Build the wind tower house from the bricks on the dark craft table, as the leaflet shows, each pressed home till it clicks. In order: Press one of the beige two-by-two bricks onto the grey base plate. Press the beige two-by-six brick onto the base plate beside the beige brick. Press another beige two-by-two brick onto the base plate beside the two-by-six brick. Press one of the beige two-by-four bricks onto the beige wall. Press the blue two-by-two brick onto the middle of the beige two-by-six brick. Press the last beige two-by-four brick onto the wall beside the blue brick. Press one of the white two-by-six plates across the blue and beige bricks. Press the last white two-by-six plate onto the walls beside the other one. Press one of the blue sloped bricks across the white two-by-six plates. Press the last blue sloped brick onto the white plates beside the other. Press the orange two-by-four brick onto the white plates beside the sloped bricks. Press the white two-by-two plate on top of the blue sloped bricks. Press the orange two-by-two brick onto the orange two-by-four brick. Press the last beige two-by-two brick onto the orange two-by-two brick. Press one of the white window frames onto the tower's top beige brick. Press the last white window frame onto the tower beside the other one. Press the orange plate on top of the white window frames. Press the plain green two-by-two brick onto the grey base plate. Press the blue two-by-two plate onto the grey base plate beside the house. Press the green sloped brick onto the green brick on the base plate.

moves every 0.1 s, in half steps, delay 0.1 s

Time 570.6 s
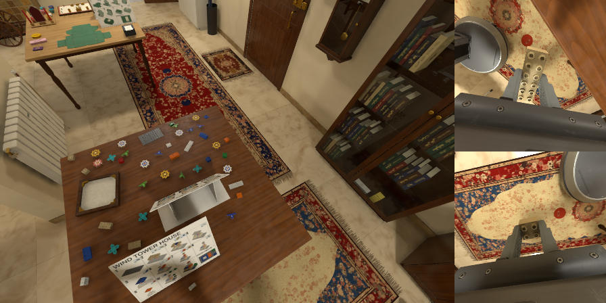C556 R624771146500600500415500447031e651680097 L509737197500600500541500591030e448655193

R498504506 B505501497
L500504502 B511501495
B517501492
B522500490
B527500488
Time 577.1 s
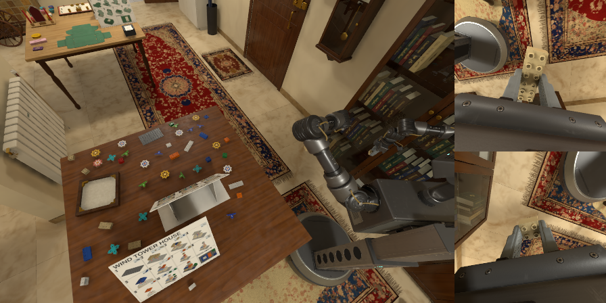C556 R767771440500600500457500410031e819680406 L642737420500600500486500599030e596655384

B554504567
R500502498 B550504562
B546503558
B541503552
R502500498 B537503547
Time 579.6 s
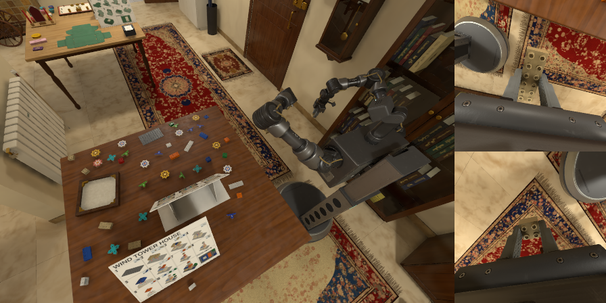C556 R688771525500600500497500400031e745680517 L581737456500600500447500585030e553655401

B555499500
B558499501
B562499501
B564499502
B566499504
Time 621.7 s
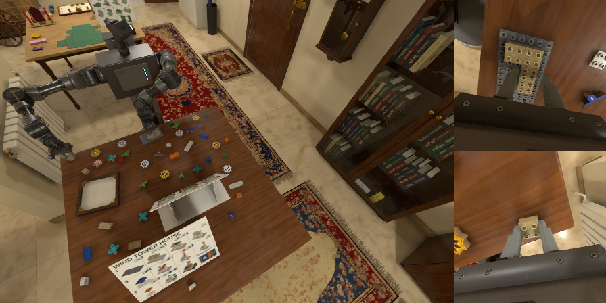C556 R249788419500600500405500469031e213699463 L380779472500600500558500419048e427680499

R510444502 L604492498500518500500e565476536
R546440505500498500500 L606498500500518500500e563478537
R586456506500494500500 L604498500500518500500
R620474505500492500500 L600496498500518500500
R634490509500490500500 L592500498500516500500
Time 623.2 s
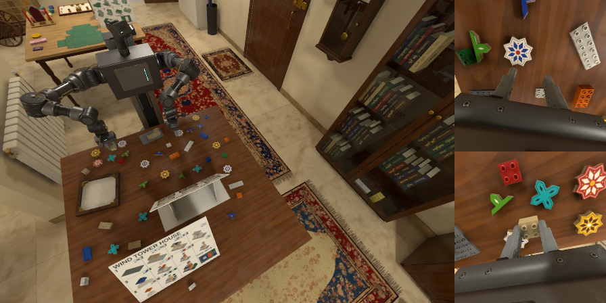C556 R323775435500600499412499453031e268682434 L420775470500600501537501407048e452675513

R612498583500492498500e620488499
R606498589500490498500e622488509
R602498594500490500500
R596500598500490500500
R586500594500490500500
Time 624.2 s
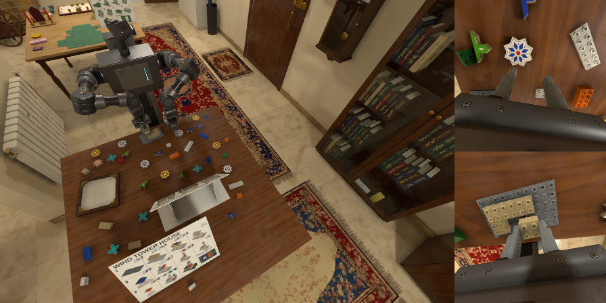C556 R366777473500600500419499441031e323683440 L420775470500600500537501407048e452675513

hold
hold
hold
hold
R498516504
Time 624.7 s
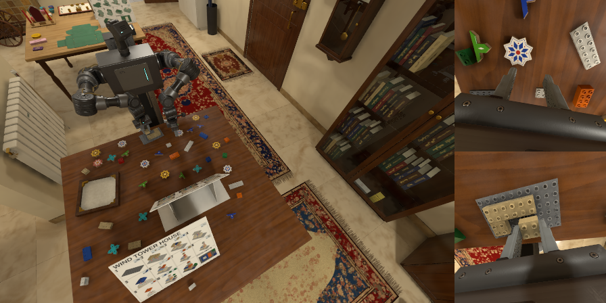C556 R366778473500600500419500441031e323684440 L420775470500600501537501407048e452675513

R498530508502498500500
R498536506
R500532502e504510500
R500520502e506500504
Re500494502
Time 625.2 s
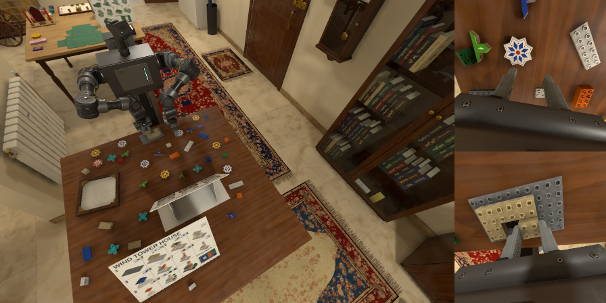C556 R366784474500600501420501440031e324688440 L420775470500600501537501407048e452675513

hold
hold
hold
R502502498498502502500
hold
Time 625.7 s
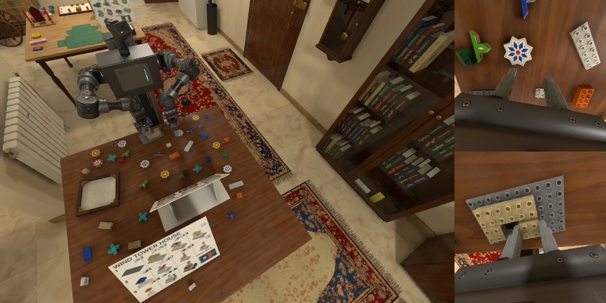C556 R366785474500600501420501440031e324688440 L420775470500600501537501407048e452675513

R502504500
hold
R500504502
R500506502
R500510502
R500514502
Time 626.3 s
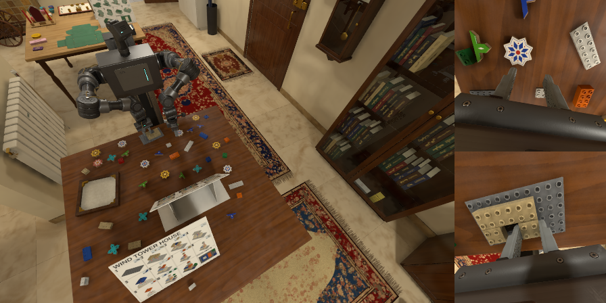C556 R366785473500600500419500441031e325689440 L420775470500600501537501407048e452675513

R500520502
R500522502
R500520502
hold
hold
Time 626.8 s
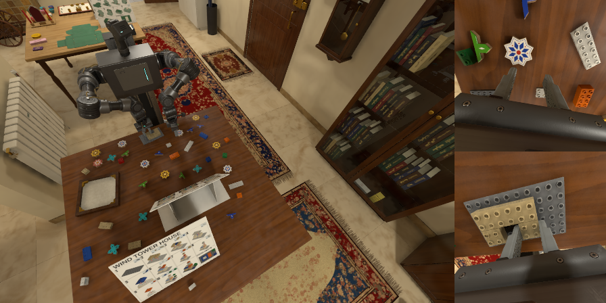C556 R366786473500600500419500441031e325690440 L420775471500600500537500407048e452675513

R500512502
R500504502500500500510
R500502502
hold
hold
hold
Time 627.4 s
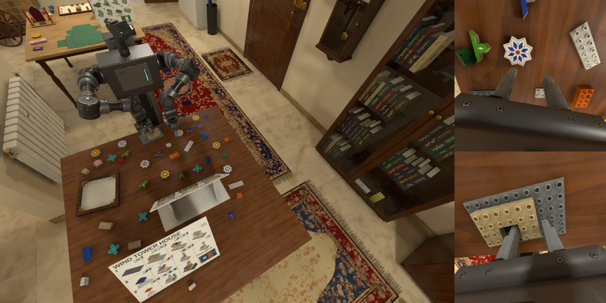C556 R366786473500600500419500441041e325690440 L420775470500600501537501407048e452675513

hold
R502496502
R500470500
R494444490500500500540
R475448449494506498500
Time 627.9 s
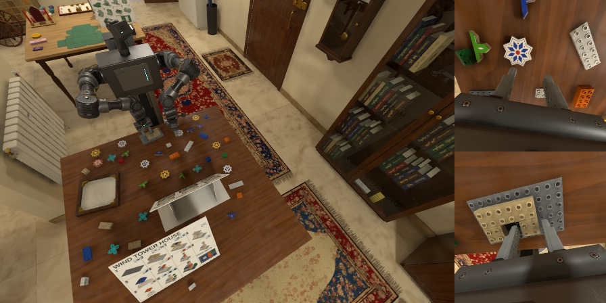C556 R366782473500600500419500441041e324688440 L420775470500600501537501407048e452675513

R454468405488512496500
R439488377486516496500
R437496368486518494500
R435500368486518496500e394492482
R437500370484518496500e400492488
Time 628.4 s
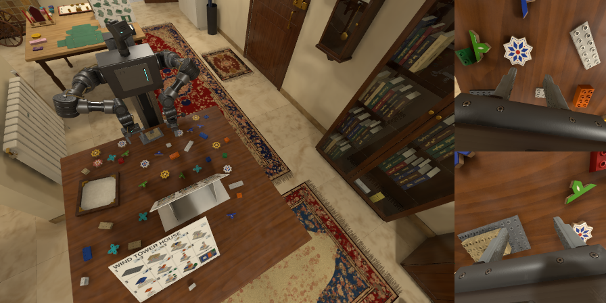C556 R355776451503600492414498449081e304682435 L420775470500600501537501407048e452675513

R437498372484516496500e404498492
R437498370482516494500e410502496
R435498370484516494500
R435498368484518494500 L500502502
R437498368484518496500
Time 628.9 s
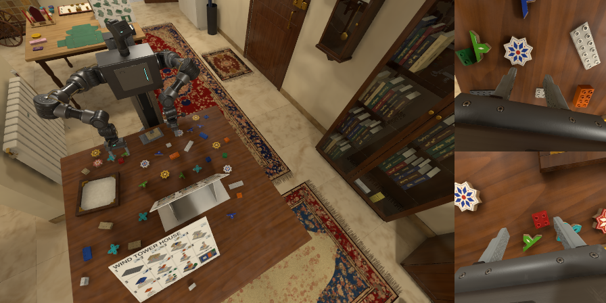C556 R337775414506597478407497464081e281683432 L420775470500600501537501407048e452675513

R437498370482516496500
R437498372482516496500
R435498368482518494500e468510503
R437498370484518494500
R439494373484516494500
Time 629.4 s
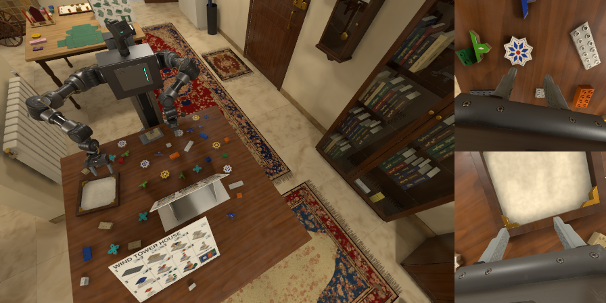C556 R320775381505593464402498479081e268687433 L420775470500600501537501407048e452675513

R443494381484514496500e488532498
R448496393486514496500e500530496
R462500419488510496500
R477498445492506498500
R491498474494504500500
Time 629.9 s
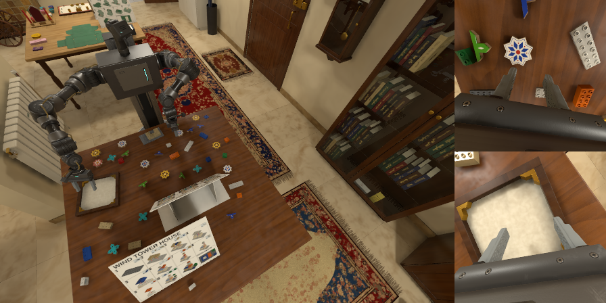C556 R307775355504589455401500490081e267693432 L420775470500600501537501407048e452675513

hold
hold
hold
hold
B503500501
B510500504
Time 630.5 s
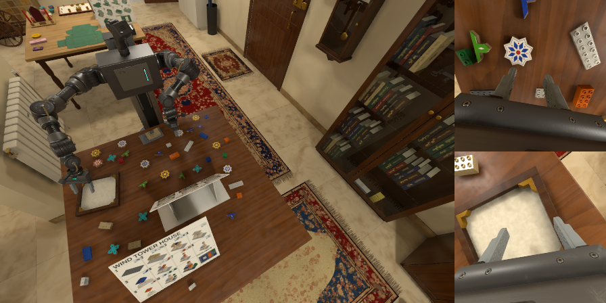C556 R306774353504588453400500491081e268694432 L420775470500600501537501407048e452675513

B522500507
L504504498500500500500 B533500510
B543500512
B552501516
B559501519
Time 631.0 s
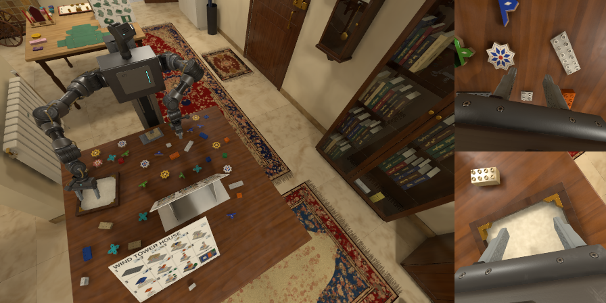C556 R321774341506588453401500488081e280694418 L430774462500600500540500408048e461675506

B564501520
R510502498 B567501521
B567501524
R510504498 B564501523
L504504502 B562501522
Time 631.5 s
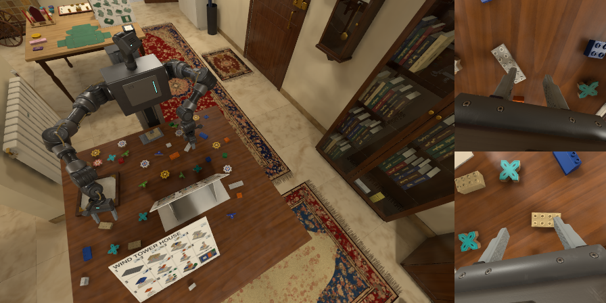C556 R356774311509588454402500480081e311694385 L456775441500600500547500412048e484675488

B555501520
R492500500500500498500 B548501518
R486502500 B538500513
B527500508
B515500506
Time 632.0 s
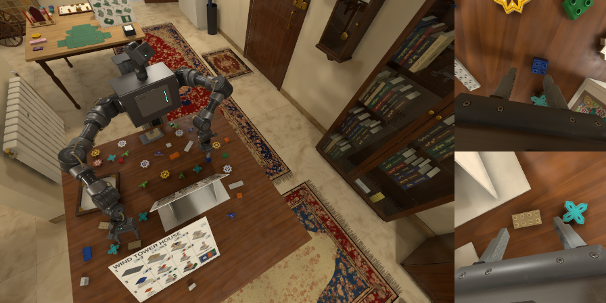C556 R389774289512588455404500473081e337694359 L479775425500600500553501415048e503675473

hold
hold
hold
hold
hold
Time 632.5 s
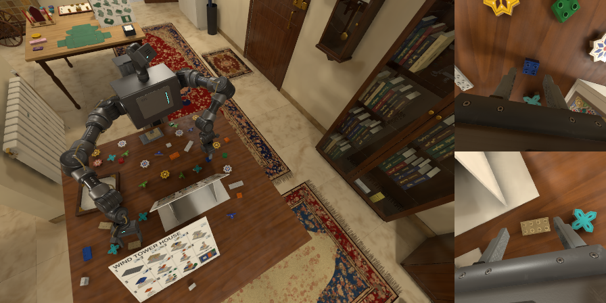C556 R393774286513588455404500472081e340694356 L482775424500600500554500416048e505675471

hold
hold
hold
hold
hold
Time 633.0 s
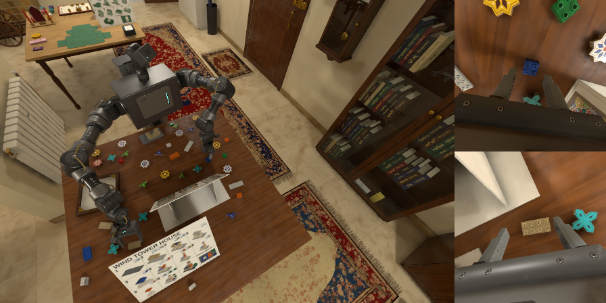C556 R393774286513588455404500472081e340694356 L482775424500600500554500416048e505675472

hold
R496520500500502500500 L500522498
R492540500500504500500 L498542496
R490556498 L498554496500502500500
R494554498500502500500 L498552496
